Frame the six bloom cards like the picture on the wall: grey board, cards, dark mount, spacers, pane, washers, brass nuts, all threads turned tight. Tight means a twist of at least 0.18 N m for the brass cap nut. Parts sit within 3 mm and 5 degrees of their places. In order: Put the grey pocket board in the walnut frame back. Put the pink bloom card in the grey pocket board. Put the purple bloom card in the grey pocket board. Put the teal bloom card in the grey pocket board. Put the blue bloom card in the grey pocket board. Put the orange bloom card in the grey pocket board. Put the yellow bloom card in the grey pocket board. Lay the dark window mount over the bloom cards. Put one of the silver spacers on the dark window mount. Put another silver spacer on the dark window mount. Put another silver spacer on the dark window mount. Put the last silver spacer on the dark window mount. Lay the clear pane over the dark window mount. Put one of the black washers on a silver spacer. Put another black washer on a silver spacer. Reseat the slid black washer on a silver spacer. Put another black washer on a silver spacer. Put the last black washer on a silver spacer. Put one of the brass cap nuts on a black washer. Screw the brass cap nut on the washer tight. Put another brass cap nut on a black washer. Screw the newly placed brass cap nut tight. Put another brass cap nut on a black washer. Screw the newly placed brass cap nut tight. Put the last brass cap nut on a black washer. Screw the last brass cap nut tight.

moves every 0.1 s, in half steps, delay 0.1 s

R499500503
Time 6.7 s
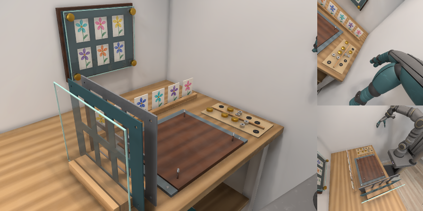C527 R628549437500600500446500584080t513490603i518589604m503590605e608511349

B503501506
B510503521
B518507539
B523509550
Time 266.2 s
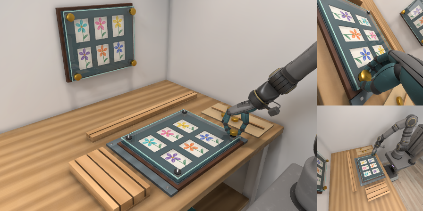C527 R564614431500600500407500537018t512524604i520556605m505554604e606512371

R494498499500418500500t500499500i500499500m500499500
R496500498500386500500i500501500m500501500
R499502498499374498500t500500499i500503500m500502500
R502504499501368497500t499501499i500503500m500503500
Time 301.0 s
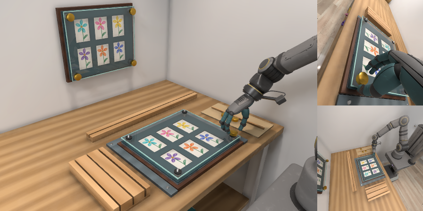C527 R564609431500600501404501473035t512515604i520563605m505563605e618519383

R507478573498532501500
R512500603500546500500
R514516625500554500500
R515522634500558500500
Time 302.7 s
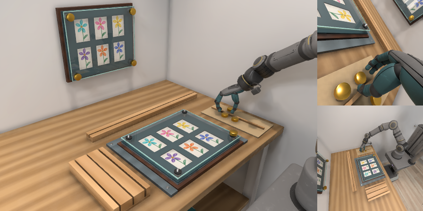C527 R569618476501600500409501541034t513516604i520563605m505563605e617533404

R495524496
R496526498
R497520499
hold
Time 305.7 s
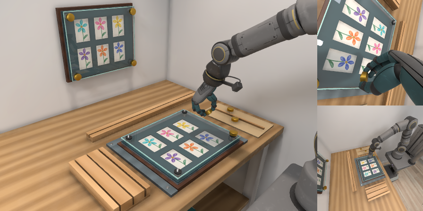C527 R542599436539585537411544492018t512522604i520554605m505552605e593512373

R476484388479438489500
R479488393477438493500
R482490403476438496500
R485494408476438499500
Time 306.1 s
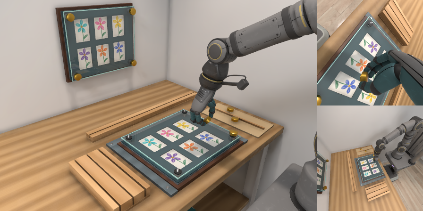C527 R538596417531586540423548458018t512522604i520554605m505552605e592511363

R485498415475438501500
R486500420475438501500
R485502427475438501500
R486504431475438501500
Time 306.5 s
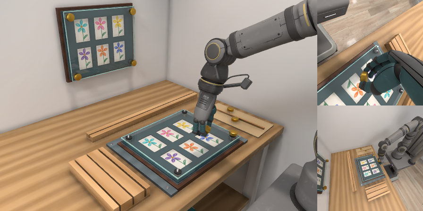C527 R535596402517592537446540426018t512522604i520554605m505552605e592511359

R484508439476438503500
R483510445476438503500
R480512452478438502500
R475514456478438502500
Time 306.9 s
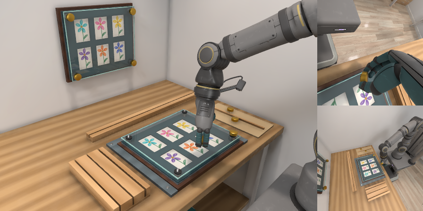C527 R532598393505595529471530409018t512522604i520554605m505552605e592511363

R471516464477438500500
R467518469478438499500e472526592
R462520476477438498500
R457522484479440496500
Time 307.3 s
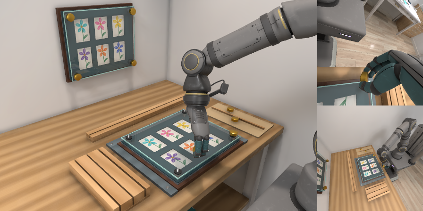C527 R527601386497598518505518402018t512522604i520553605m505552605e588513374

R449524494478440495500
R446528500480442491500
R453536503483454492500
R463540504488466491500
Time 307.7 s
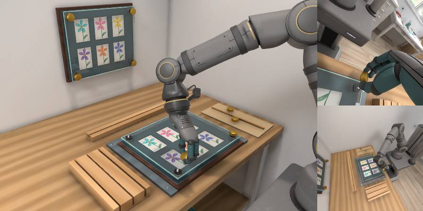C527 R518605384498600503541504409018t512522604i520553605m505552605e575526393

R479530504
hold
hold
Rt503517495m500492497
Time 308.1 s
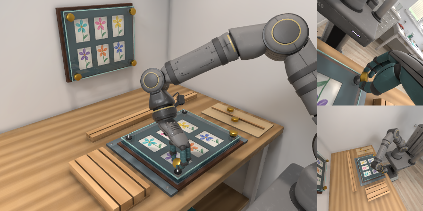C527 R515609384500600500548500412018t512522604i520553605m505552605e570531396

hold
hold
R501502502
R503506501500498500500
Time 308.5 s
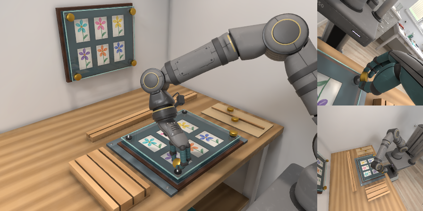C527 R515609384500600500548500412018t513522604i520554605m505552605e570531396

R503508501
R504510500
R503510501
R504512502
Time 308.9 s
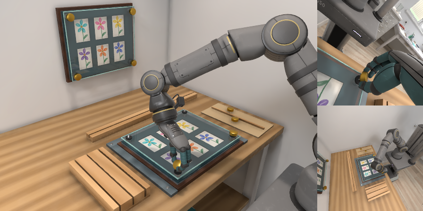C527 R516611384500600500549500413018t513522604i520553605m505552605e570531396

R501514502
R501498502
hold
Ri498490497m500494498
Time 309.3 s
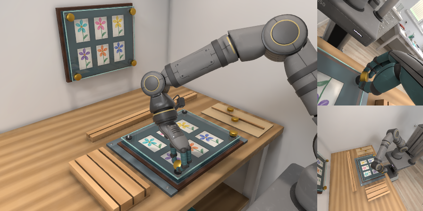C527 R516611384500600500549500413018t513522604i520553605m505551605e570531397

hold
hold
hold
R501496502
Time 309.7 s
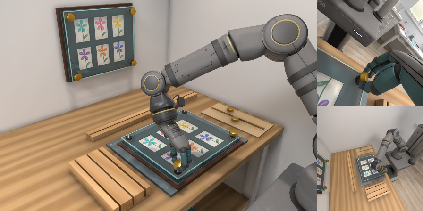C527 R516611384500600500549500413018t513522604i520554605m505552605e570531396

R501492502
hold
hold
hold
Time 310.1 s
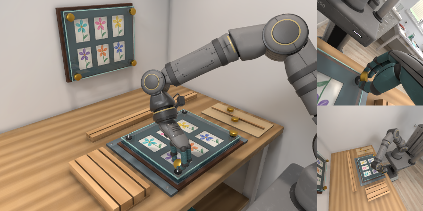C527 R516610385500600500549500413018t513522604i520554605m505552605e570531396

hold
R503500501
R503506501
R503510501
R501514502
R501514502
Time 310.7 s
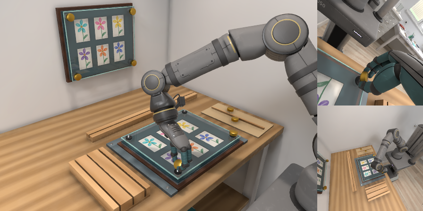C527 R516611384500600500549500413018t513522604i520554605m505552605e570531397

R501516502
R501498502
hold
hold
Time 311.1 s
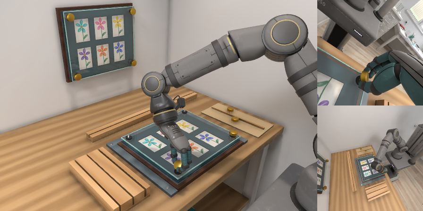C527 R516611384500600500549500413017t513522604i520554605m505551604e570531397

hold
hold
hold
R501496502t501512497i499492498m500497499
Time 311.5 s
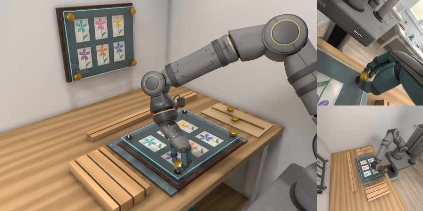C527 R516611384500600500549500413018t513522604i520554605m505551605e570531397

R501492502
hold
hold
hold
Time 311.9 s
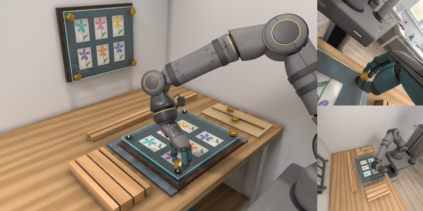C527 R516610385500600500549500413018t513522604i520554606m505552605e571531396

R500498500
hold
Rt501513496i499491497
R501500502t501514496m500496498
R501504502
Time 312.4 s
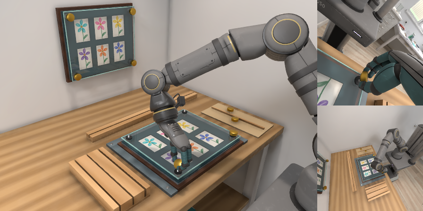C527 R516610384500600500549500413018t513522604i521554606m505552605e571531396

R501508502498500501500t502514496i498491497m500495498
R498510501t502515496
R498510501
R499512503
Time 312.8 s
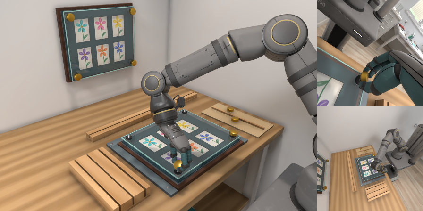C527 R516611384500600500549500413018t512522604i521554605m505552605e570531397

R501516502t503516495i498489497m500494498
R501498502t503517495
hold
hold
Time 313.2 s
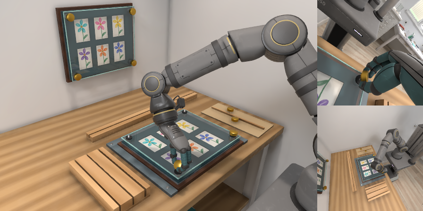C527 R516611384500600500549500413017t513523604i521554606m506551605e570531397

hold
hold
hold
R501496502t503512497i498491497m500497499
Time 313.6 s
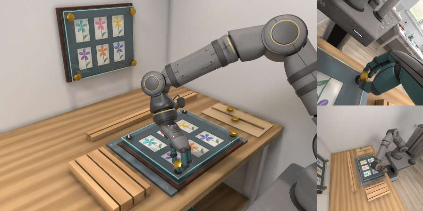C527 R516611384500600500549500413017t513523604i521554606m506552605e570531397

R501492502
hold
hold
hold
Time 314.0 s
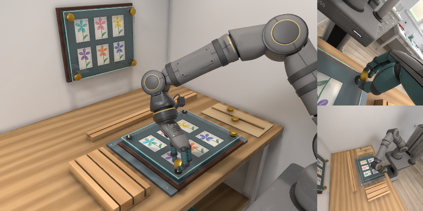C527 R516610385500600500549500413018t514522604i520554606m506551605e571531397

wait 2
R500502500
R500506500
R502510499
R502510499
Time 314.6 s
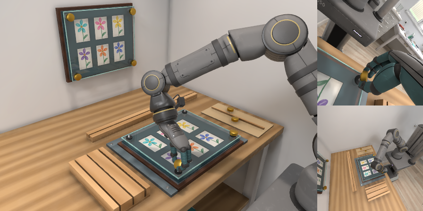C527 R516611384500600500549500413018t514522604i520554606m506551605e570531397

R502512499
R502514499t501514496i498490497
R501498502t502517495i498489497m499496499
Rt502518494
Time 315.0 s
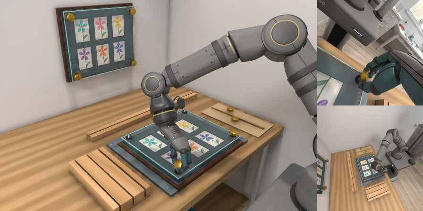C527 R516612384500600500549500413017t513522604i520554605m505551605e570531397

hold
Ri498488496
hold
hold
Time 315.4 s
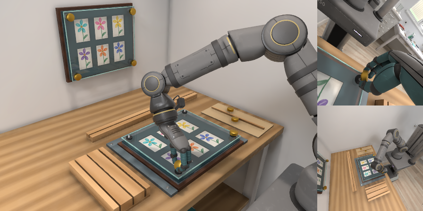C527 R516611384500600500549500413017t513523604i520555606m505551605e570531397

R502496499t502514496i498488496
R502492499t501511497i498490496m501498499
hold
Ri498490497
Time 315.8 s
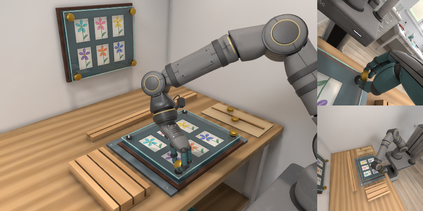C527 R516611384500600500549500413017t513523604i520554605m505551605e571531397

hold
hold
R501500502
R502504503
R504508502
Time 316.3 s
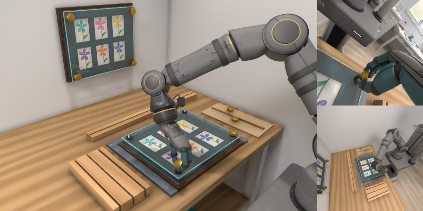C527 R516611384500600500549500413017t513523604i520555606m506551605e571531396

R505510504
R505510504
R505512504t502512497i498489497
R502514503t503514496m500496499
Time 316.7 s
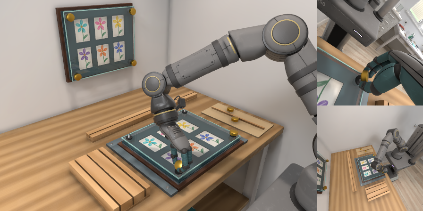C527 R516612384500600500549500413017t512523604i520554606m506552605e571531397

R501498502t503517495i498488496m500495499
Rt504517495
Ri498488496
R502500503
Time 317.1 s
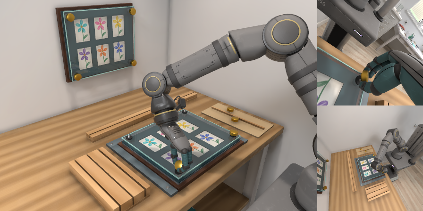C527 R516612384500600500549500413017t512523604i520554606m506551605e571531397

hold
hold
R502496503
R502494503
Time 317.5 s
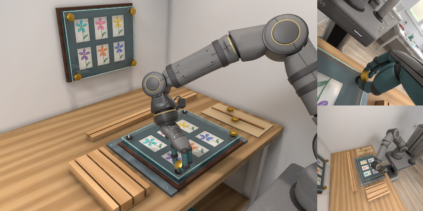C527 R516612384500600500549500413017t513522604i520554606m505551605e571531397

R502494503
hold
Rt502512497i499490497m500499500
R501498502
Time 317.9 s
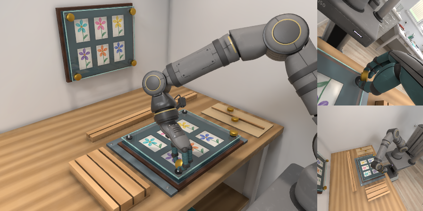C527 R516611385500600500549500413017t514522604i520554606m506551605e571531397

hold
Ri498490497
R501494502
R500486504499502503500
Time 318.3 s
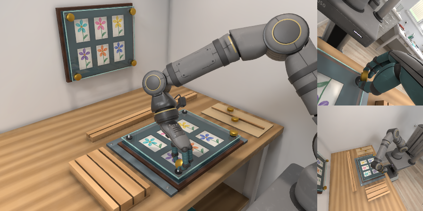C527 R516611385500600500549500413017t513522604i521554606m505551605e571531397

R502482511495508510500t502514496m500498499
R504486521489516521500
R506494529485522528500i498489496
R507498534482524532500
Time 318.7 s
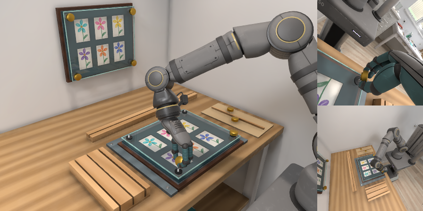C527 R516609386493600496544500410017t513522604i521554606m505551605e576529397

R508500535481526533500t502515496
R506500536481526533500
R506500536479528534500m500497499
R505502535479528534500t502516496i497488496
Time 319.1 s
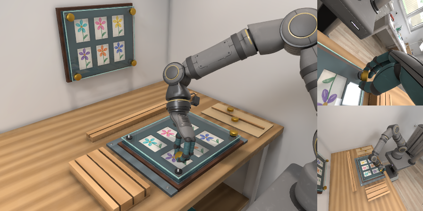C527 R517609391476597489533497406017t513523604i521554605m505551605e583528400

R505502535479528534500
R505502535482526535500t503516495
R506504532482524532500
R505510527486520527500
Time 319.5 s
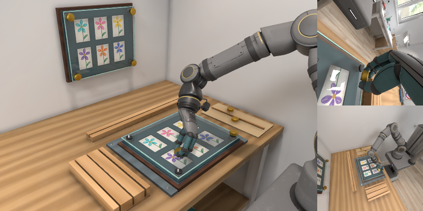C527 R517609397454587483518490402017t513523604i520554606m505551605e594530404

R504518518488516519500t502516495e536528527
R502526511e524532527
R502528503e516530526
R500524500e510526520
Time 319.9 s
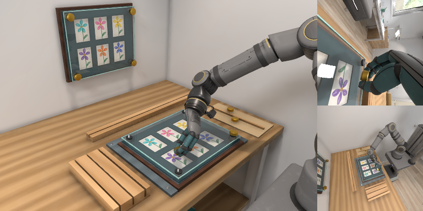C527 R517611400444581482511486402017t514523604i520554606m505551605e598533408

Re507518515
hold
hold
hold
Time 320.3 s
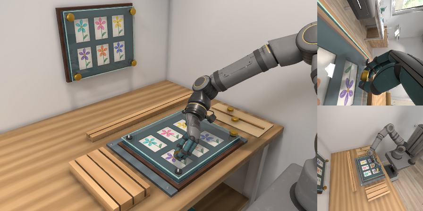C527 R517614400444581482510485402017t514523604i520554606m505551605e600537411

hold
R500500500t500508498i499494498m500498499
Rt501500500i500499500m500499500
Rt500499500i500501500m500501500
Rt500499500i500502500m500502500
Rt500498500i500502500m500503500
